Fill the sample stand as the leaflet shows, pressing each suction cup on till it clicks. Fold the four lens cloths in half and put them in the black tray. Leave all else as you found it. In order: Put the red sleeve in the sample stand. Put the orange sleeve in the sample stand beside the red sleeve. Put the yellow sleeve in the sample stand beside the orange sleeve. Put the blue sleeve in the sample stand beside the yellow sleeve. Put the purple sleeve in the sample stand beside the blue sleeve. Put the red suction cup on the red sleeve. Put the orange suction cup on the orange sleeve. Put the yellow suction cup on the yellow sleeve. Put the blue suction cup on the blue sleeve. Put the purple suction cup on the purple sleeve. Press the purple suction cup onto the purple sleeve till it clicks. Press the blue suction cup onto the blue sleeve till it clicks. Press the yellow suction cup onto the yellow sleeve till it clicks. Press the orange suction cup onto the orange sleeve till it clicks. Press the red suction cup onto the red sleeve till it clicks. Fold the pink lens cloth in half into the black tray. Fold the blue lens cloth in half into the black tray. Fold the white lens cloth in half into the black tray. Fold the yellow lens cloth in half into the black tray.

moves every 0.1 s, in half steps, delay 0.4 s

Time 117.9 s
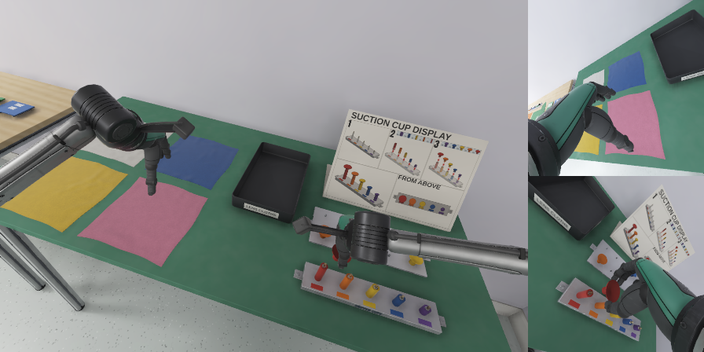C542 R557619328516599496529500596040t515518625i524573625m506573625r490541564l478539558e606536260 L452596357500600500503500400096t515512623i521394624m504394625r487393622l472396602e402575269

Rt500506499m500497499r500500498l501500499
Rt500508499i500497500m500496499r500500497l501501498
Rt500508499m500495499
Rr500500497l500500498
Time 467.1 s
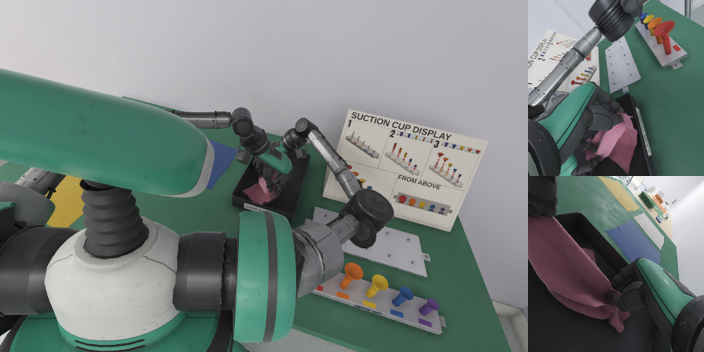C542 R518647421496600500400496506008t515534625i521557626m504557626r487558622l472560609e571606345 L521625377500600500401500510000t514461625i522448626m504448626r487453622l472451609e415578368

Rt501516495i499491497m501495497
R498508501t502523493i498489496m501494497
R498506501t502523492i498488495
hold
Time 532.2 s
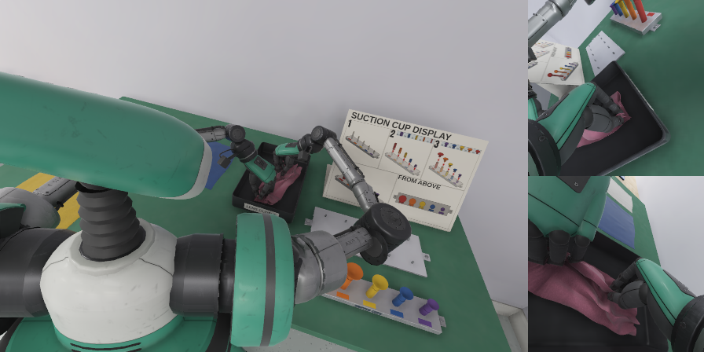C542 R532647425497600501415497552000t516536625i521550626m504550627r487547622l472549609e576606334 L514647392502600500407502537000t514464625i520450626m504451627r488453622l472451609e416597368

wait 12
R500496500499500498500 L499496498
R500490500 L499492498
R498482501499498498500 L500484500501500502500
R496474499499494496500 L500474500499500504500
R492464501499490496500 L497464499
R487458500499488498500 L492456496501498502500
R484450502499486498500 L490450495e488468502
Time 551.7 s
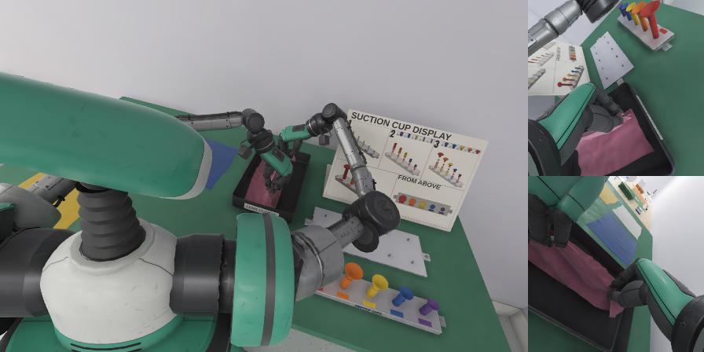C542 R534631428494599509403492521000t518538626i522552626m504545625r487547622l472549609e572603341 L521632385491600503405491529000t513464625i520450625m504451627r488453622l472451609e424583365

R482518509496500508500 L483518506502500506500
R482518509494500506500 L485518505501500504500
R485518505491500505500 L488518502
R489518504492500503500 L490518501499500498500
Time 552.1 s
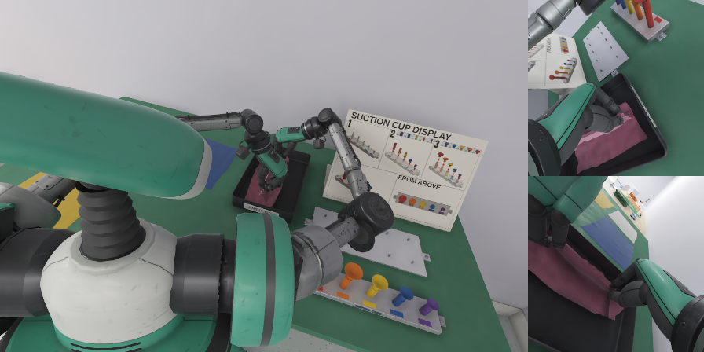C542 R529635430486598511403484520000t518538626i522552626m504545625r487547622l472549609e570606343 L516635387484599505406483529000t513464625i520450625m504451627r488453622l472451609e424583365

R492518503493500498500 L494518500499500496500e483522506
R496516501495500493500 L498516501497500492500
R500514500496500489500 L500514500496500489500
R501512497498500488500 L502510499498500488500
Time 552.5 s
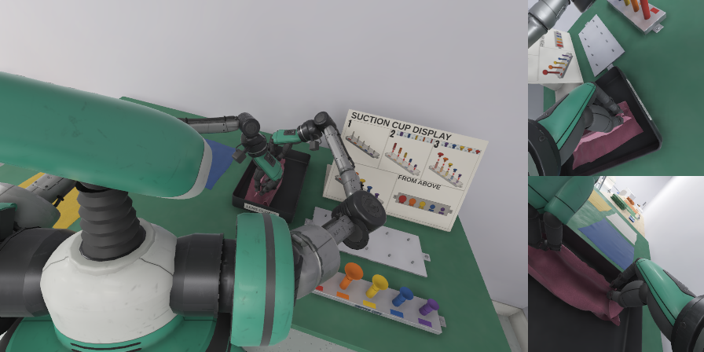C542 R525638432482598506404481521000t518538626i522551626m504545625r487547622l472549609e567608345 L513639388482598505406481529000t513464625i520450625m504451627r488453622l472451609e422584366

R503512497498500488500 L504510499498500488500
R506510498498500488500 L508510497496500489500
R508510497498500488500 L508512497496500489500
R508508497498500488500 L508510497497500491500
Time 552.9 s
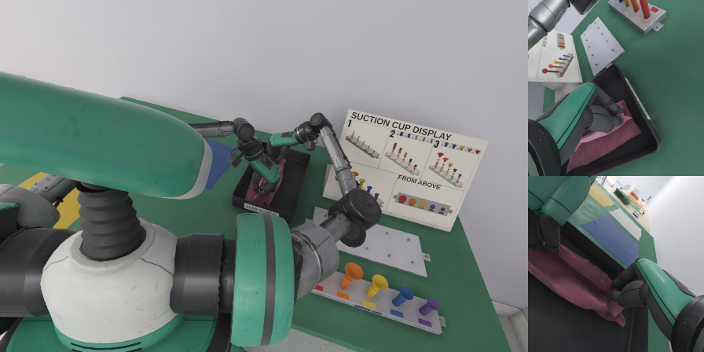C542 R525642432487599503403487522000t518538626i522551626m504545625r487547622l472549609e566609347 L513642388488599503405487529000t513464625i520450625m504451627r488453622l472451609e419589367

R508508497499500490500 L506508498497500491500
R506506498 L505506496
R504506499499500496500 L504504499501500496500
hold
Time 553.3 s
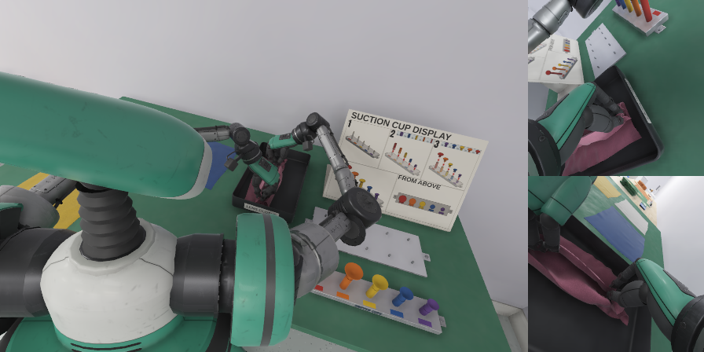C542 R527645431495600501403495522000t518538626i522552626m504545625r487547622l472549609e565608348 L515645388496600501404496529000t513464625i520450625m504451627r488453622l472451609e416593368

hold
hold
hold
hold
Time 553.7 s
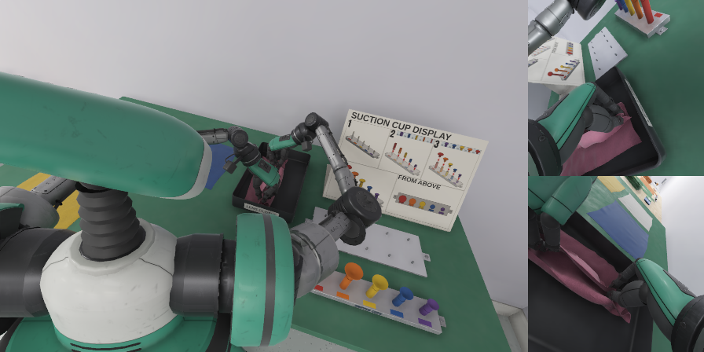C542 R528646431499600500402500522000t518538626i522552626m504545625r487547622l472549609e565608348 L516646387500600500404500529000t513464625i520450625m504451627r488453622l472451609e415595369

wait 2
R504500499 L501500497
R506498498 L506500498
R511498496 L511500496498502501500
R515498495 L515498495
R519498493 L519498493
R521496493 L519498493
R521496493499500498500 L519498493
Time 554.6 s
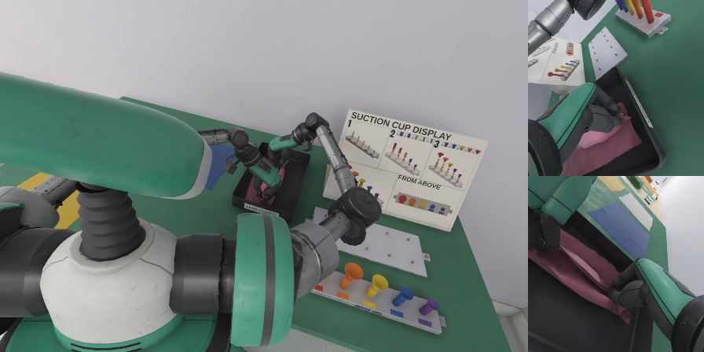C542 R529646431500600500402500522000t518538626i522552626m504545625r487547622l472549609e565608348 L517646387500600500404500529000t513464625i520450625m504451627r488453622l472451609e416595368

R519498493 L515498495
R513498495 L513498495
R508498497 L508498497
R504498499 L504498499
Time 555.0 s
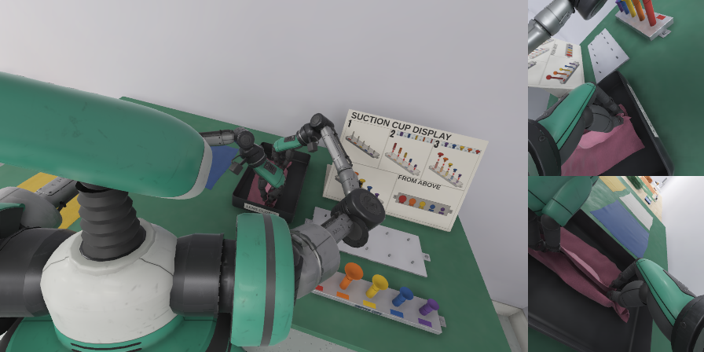C542 R533645429500600500402500522000t518538626i522552626m504545625r487547622l472549609e567607346 L520646386500600499405500530000t513464625i520450625m504451627r488453622l472451609e420595368

hold
hold
hold
hold
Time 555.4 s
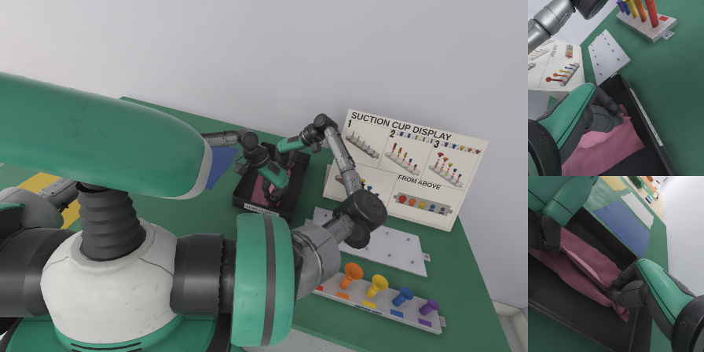C542 R535645429500600500402500522000t518538626i522552626m504545625r487547622l472549609e568607345 L523645385500600499404500530000t513464625i520450625m504451627r488453622l472451609e422595367

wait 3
R498496501501500504500 L500496500501500502500
R496494501502500506500 L498494501502500506500
R494490500504500511500 L496488499503500509500
R492486501505500515500e506498494 L492484501505500513500
R488488502503500514500 L487486505505500513500
R483492506501500510500 L482490504503500509500
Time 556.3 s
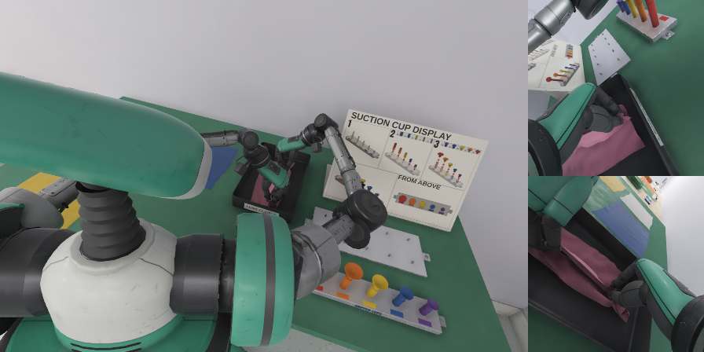C542 R535645429499600500402499522000t518538626i522552626m504545625r487547622l472549609e568607345 L523645385499600500404499530000t513464625i520450625m504451627r488453622l472451609e422595367

R475496507501498508500 L477496506503498508500
R473496507502498506500 L475498509502498506500
R473498507501498504500 L475498507502498506500e484486503
R473498507501498504500 L477498506502498506500
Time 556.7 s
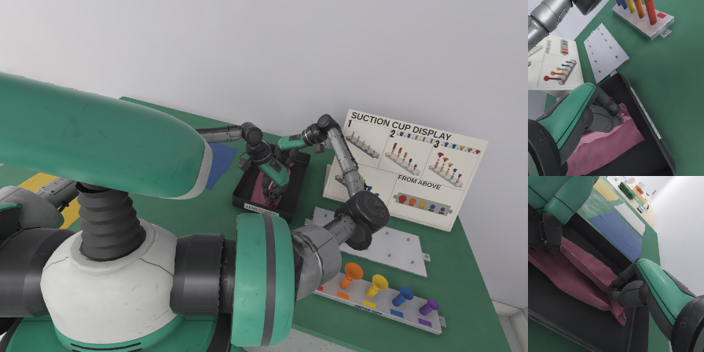C542 R533642429490599503403490522000t518538626i522552626m504545625r487547622l472549609e568607344 L520642386490600503405490529000t513464625i520450625m504451627r488453622l472451609e425592366

R475500507502500506500 L477498506502498506500
R477502506 L477500506499498504500
R480504505500498500500 L481502507498498501500
R484504503498498494500 L486506503498500494500
